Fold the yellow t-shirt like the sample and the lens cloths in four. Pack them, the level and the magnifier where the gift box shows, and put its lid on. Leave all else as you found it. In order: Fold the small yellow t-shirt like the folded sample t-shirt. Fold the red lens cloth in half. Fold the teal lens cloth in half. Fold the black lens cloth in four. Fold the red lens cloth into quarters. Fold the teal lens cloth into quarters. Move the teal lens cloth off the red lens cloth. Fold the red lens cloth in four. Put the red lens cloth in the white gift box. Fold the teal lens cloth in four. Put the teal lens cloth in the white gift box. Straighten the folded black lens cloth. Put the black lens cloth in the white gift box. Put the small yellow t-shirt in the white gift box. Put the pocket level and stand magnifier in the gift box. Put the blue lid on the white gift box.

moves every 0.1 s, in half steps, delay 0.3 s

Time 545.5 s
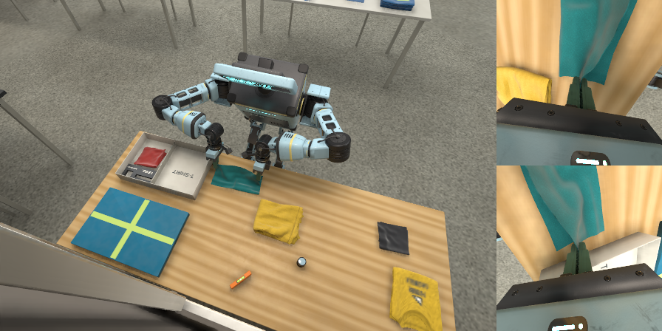C557 R452774425492595470470469410002e389719478 L507772406488595471530532590002e585700400

R504524513489500504500 L505524515489500504500e483502499
R503516509492500503500 L503516509492500503500e489510497
R502508506 L501508504e497508497
R501504502498500501500 Le499504498
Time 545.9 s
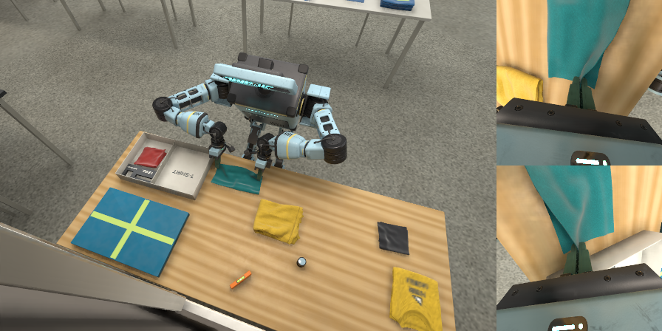C557 R453779428490592462471461413002e388722479 L508778410485592463529540587002e582701400

hold
hold
R501500502503502501514 L501500502501498497514
R501500504507502502524 L501502504503498495524
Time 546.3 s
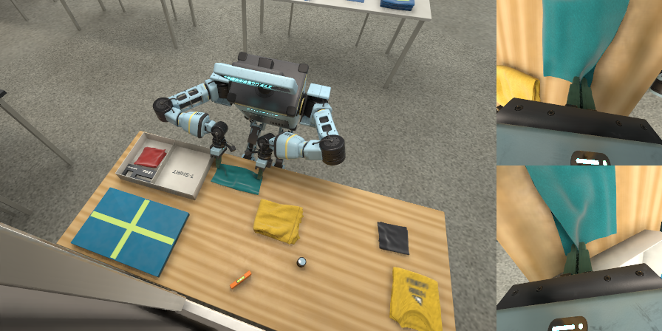C557 R454781429489591459471458414002e388724480 L508779411485591461529542586002e581702400

R503500508513500500500 L503502508509500495500
R503500509515500495508 L504500511515500495510
R507500515517500494500 L505500515519500494500
R508500523521500493500 L507502521521500493500
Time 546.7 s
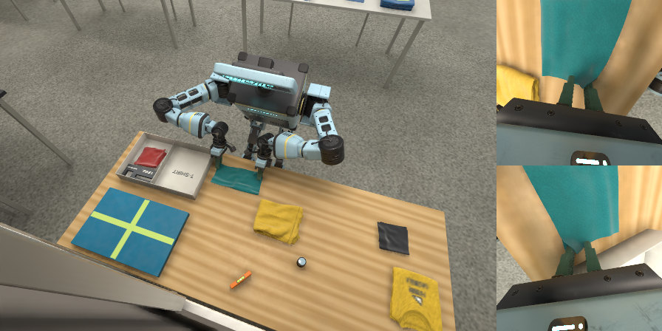C557 R454781430488592463471461413026e388723479 L508780412487592462529540587025e580702400

R509498527523500492500 L509498527521500493500
R509490527521500493507 L509490528521500493506
R511468520521500493500 L507468521521500493500
R510450511521500493500e504468492 L504450511521500493500e513474508
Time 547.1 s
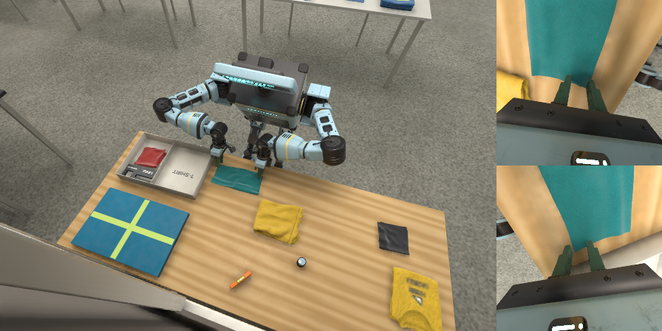C557 R455781435493597479469477408028e389723478 L510780416492597478531523592029e582703399

R506462504513500496500e504474494 L501462504513500496500e504482507
Le501496502
hold
R500502500 L500502500
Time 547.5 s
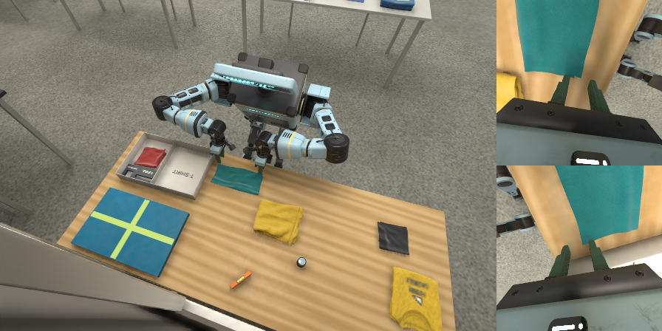C557 R457774438497600491469491406035e389719477 L511772420496599491531510594035e584700400

R502500499 L497500499500500500504
R506496498501506497500 L492498490502506499500
R509492495501514497505 L485494480504514499500
R515488493503524495500 L475488468506524500500
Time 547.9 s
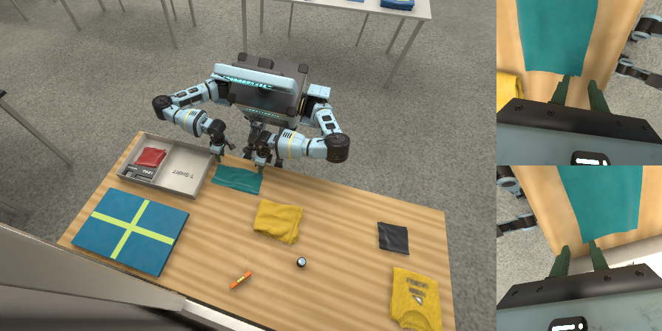C557 R457773438497600492468492405035e389718477 L511772420497600492531509595035e584700400

R520484491504530492500 L466486461508532499500
R522482489506534492500 L463486458508534499500
R522484489506534492500 L463486458509532501500
R522486491502532493500 L465486463509532501500
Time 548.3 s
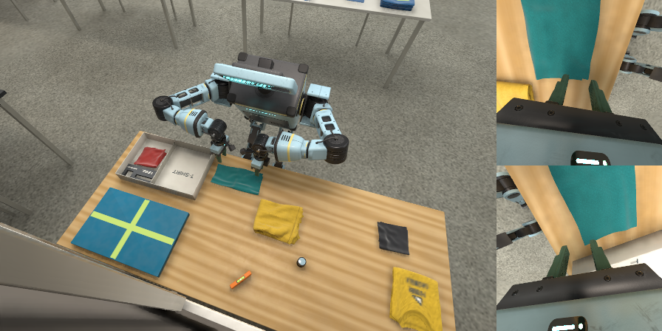C557 R460771437500600494456494411040e390717475 L507770414496600496544505590039e583701400

R522490491501532496500 L467490471506534500500e470506499
R522494489501534496500e513490483 L468496479503534501500e470504499
R521498487499534498500 L469500483501534502500e470510499
R521500487497534499500 L470500487503534501500e470514499
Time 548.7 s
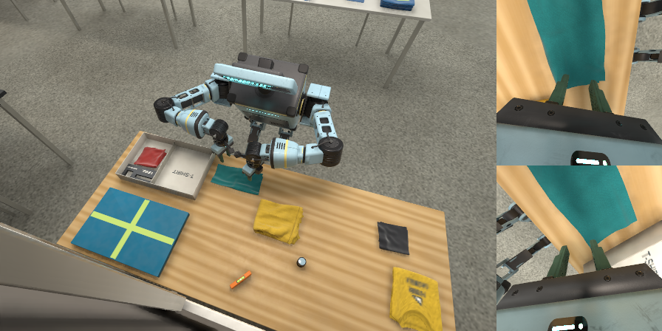C557 R465768434503600496435499424040e393716472 L499767406496600504565500576039e578704399

R522502489497534499500 L470500487503534501500e473512501
R519500487497534499500 L470500487503534503500e471510501
R519500487497534499500 L468500487503534503500e467508502
R519500487497534499500 L468502487501534502500
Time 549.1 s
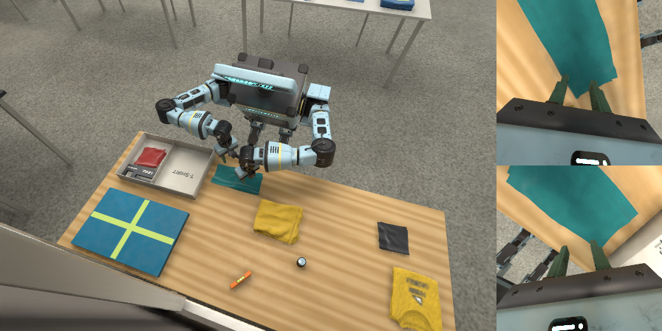C557 R469767432504600494417500444040e396715468 L492766402497600507583499556039e571706399

R520502489497534499500 L470502487501534502500
R520502489497534499500 L473504490503534501500
R519504487497534499500 L475506494503534501500
R515508487497534499500 L478508499503534501500
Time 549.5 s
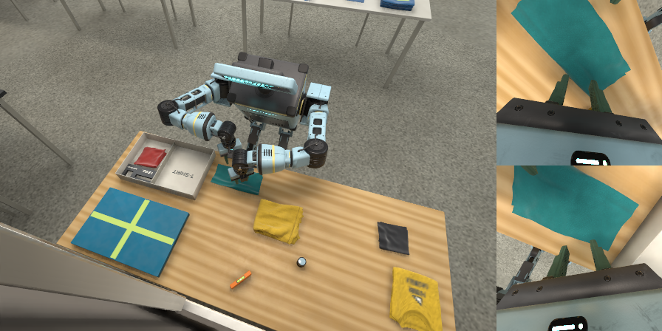C557 R473767429502600491405499468040e400713464 L485766400498600509594499533039e564708400

R513512487497534499500 L482512502503534501500
R513514487497534499500 L482514502502534499500
R515514489498534501500 L482514502502534499500
R513514487498534501500e520498483 L482514504503534501500e475506508
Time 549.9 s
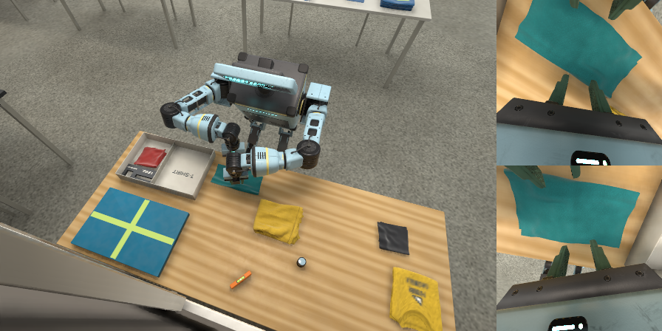C557 R477769426500599488400500494040e404714460 L480768399500599512600500507039e557712401

R513512487497532499500e520500485 L484512503503532501500
R511508490497526499500e515500489 L488508502500526500500
R509506495500520500500 L490506501500520500500
R503504497500510500500 L494504500500510500500
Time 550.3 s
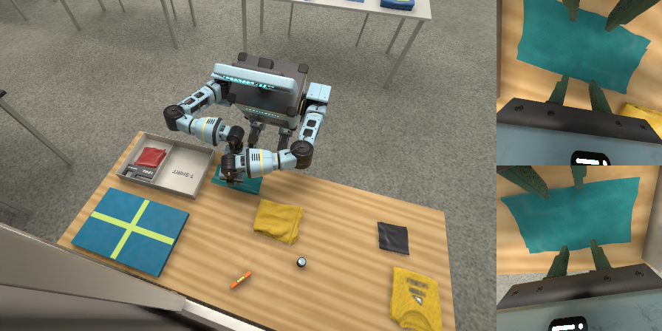C557 R480772423497599487402500520040e408714456 L476771399503599513598500481039e551714402

hold
L500500500
hold
L500500500500500500505
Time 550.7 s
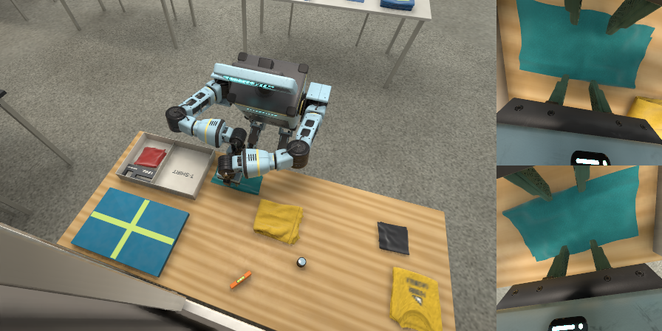C557 R481773422496599487405500532040e411715454 L474772400505599513595499469039e548715404

R500506500502500499500 L503506501504500501500
R500514500506500498504 L503512503508500499500
R499522498511500496500 L506518504511500496500
R499528498513500496505 L506522506513500496500
R500526500511500496500 L506520506511500496500
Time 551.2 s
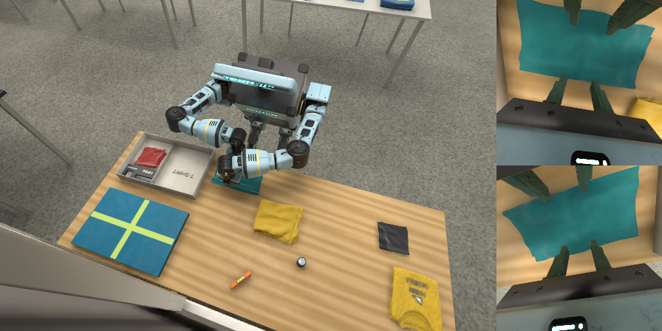C557 R481774422496599487405500531040e411715454 L474773400505599514595500469044e548716404

R500518500508500497500 L505516503508500497505
R500508500504500499500 L503508501
R500502500502500499500
L500500500500500500497
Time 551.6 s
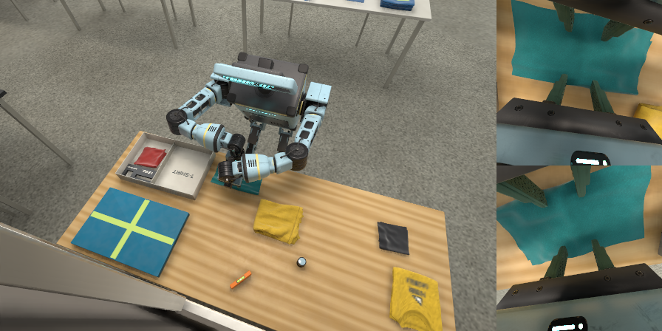C557 R481779422499600496405500531046e411719454 L475777401507597523595500469044e547720404

hold
hold
hold
hold
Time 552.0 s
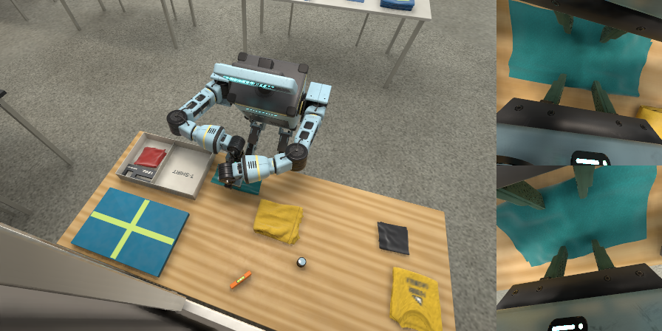C557 R481780422499600498405500532046e411720454 L476778401508597524595500469047e547721404

R498510501 L500510500
R498518501 L501518502
R500522500 L501522502502500499500
R500520500 L500520500
R500514500 L498512501
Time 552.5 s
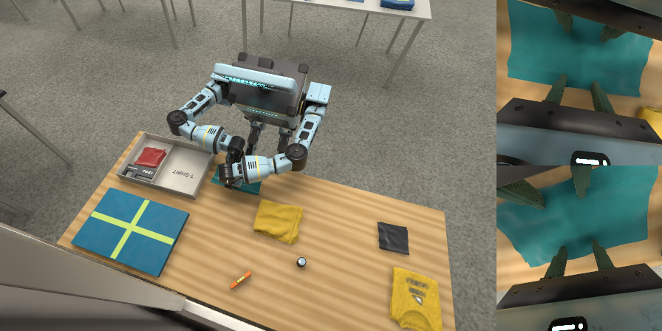C557 R481782422499600498405500531046e411721454 L476780401508597524595500469046e547722404

hold
hold
hold
L500504500
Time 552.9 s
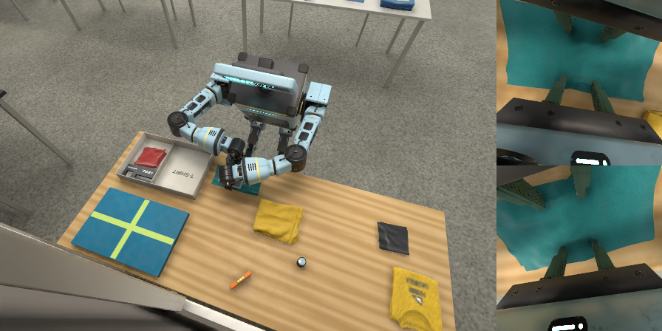C557 R481784422499600498405500531046e411723454 L476782401508597525595500469046e547724404

R499506498500500500490 L500504500500500500491
R499506498500500500490
R500506500499500498496
R500506500499500498503
hold
R498506501500500500490 L500504500499500498494
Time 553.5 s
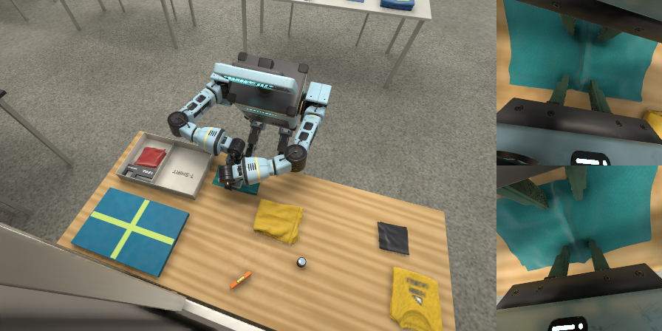C557 R481784422499600498405500531036e411723454 L476782401508597525595501469037e547724404

R498506501500500500490
R500506500500500500494
R499506498500500500503
hold
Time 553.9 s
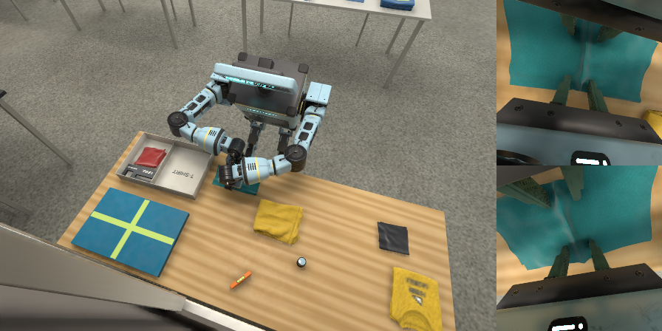C557 R481784422499600498405500531030e411723454 L476782401508597525595500469031e546724404

hold
R500506500500500500492 L502504499500500500493
hold
hold
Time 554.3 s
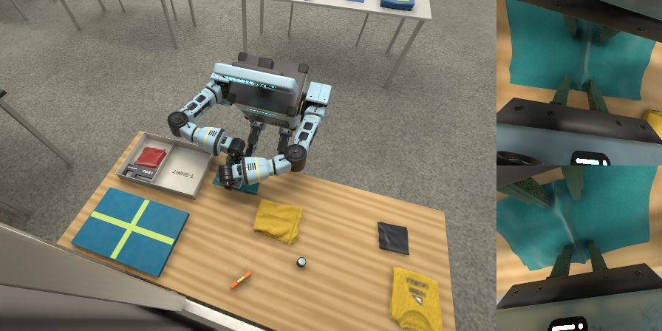C557 R481784422499600498405500531032e411723454 L476782401508597525595500469031e546724404

hold
R499506498500500500493 L500504500502500499493
hold
L502504499499500498500
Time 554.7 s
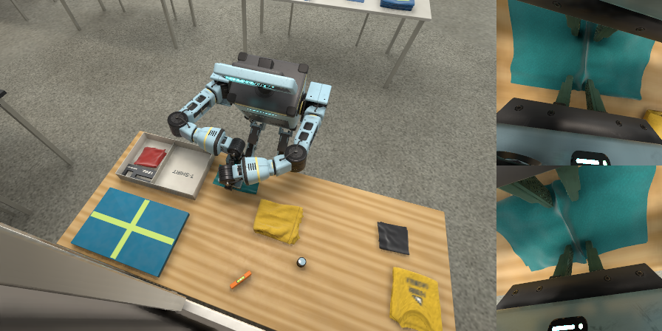C557 R481784422499600498405500531025e411723454 L476782401508597525595501469025e547724404

hold
hold
R498506501500500500493 L500504500500500500493
hold
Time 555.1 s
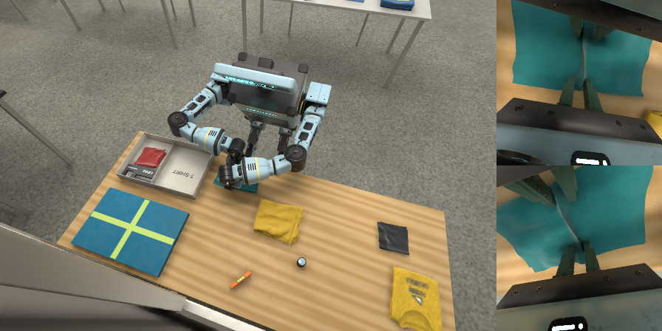C557 R481784422499600498405500531018e411723454 L476782401508597525595500469018e546724404

L502504499
R500506500500500500495 L502504499499500498496
hold
hold
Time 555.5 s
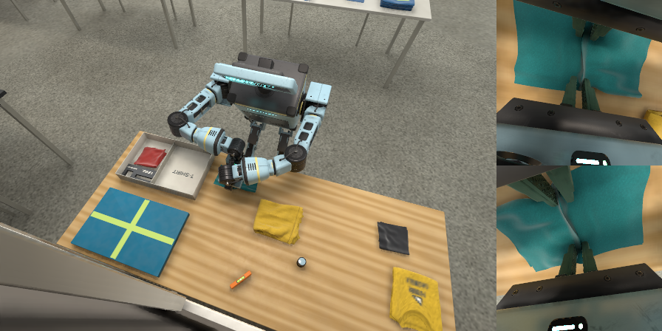C557 R481784422499600498405500531012e411723454 L476782401508597525595501469012e547724404

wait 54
R498492501 L500492500
R498478501 L500476500
R500458500500500500495e499470503 L499458498500500500495e502472499
R500442500 L500444500e503462501
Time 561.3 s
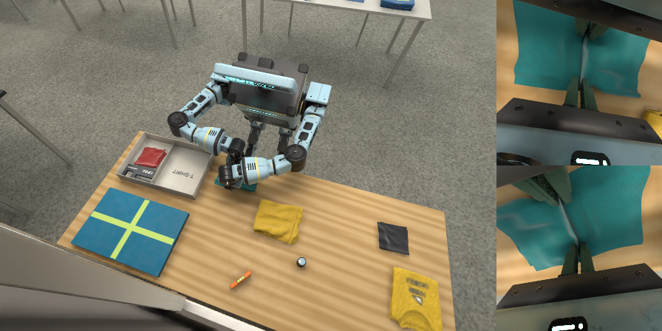C557 R481784422499600498405500531006e411722454 L476782401508597525595500469006e546723404

R501436502498496501500 L502440499496496501500
R501438502494492500500 L504440499494492502500
R501440504490488501500 L506440498492490503500
R501438504491488503500 L504442501490488501500
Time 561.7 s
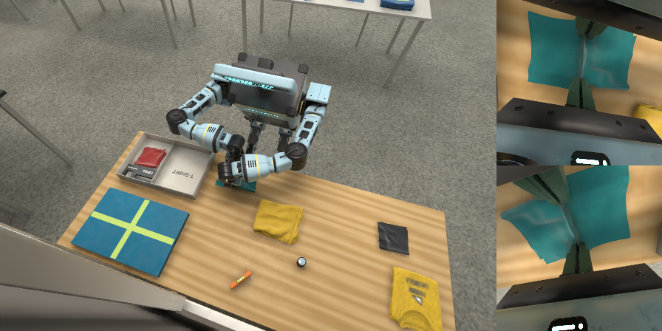C557 R481776422499600498405500531003e411717454 L476774401508597525595500469002e547718404

R501438504491488503500 L504442501488488502500
R501440504491486503500 L506442498491486503500e520456502
R501450502494480502500 L512452498492480503500
R501460502498472501500 L519462500496472499500
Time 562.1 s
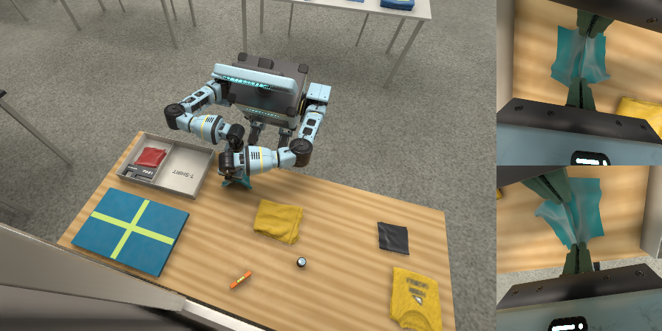C557 R481762422498600491403500524003e410710455 L477761401505598519597500476002e550711403

R501468502500466500500 L523470501497466499500
R498470501500464500500 L526470502500464500500
R498470501500464500500e494488508 L527470504500464500500
R500470500500464500500e492488509 L527470504500462500500
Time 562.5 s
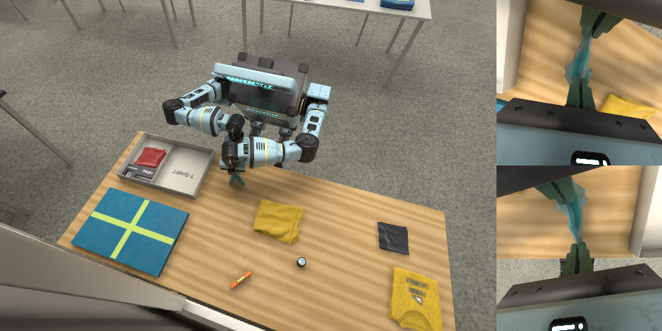C557 R481751423499599486400500509003e410705457 L479750402501599514600500491002e555703403

R500470500498464501500 L527472504500462500500
R498472501500464500500 L527472504500464500500e534476501
R498472501500464500500 L525472504499464498500e535472505
R501474502500464500500 L525476504499464498500e531476504
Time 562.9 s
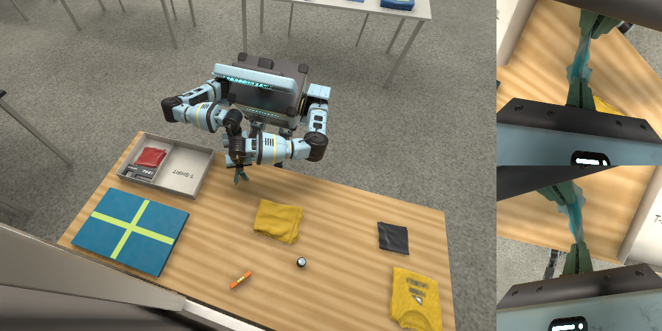C557 R481744423503599487402500478003e409702459 L486742403497599514598500522002e565698402

R502480499500464500500 L524482509500464500500e535482503
R502486499500464500500 L523486513500464500500e535484503
R501488497500464500500 L521488514499464498500e529484505
R503488497500464500500 L520488515499464498500e525482506
